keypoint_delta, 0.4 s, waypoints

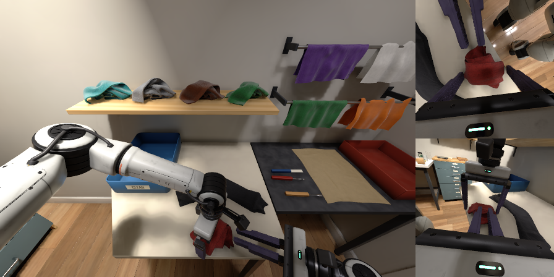R 96 491 150, -86 31 41, 43 0 90, 17. L 11 548 181, 0 100 -1, -43 -1 -90, 128. Base. Head 0 38. Camera 579, 0 61 79, 100 0 0

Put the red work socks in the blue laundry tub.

R500500500500500500500500500 L500515500500501500500500500
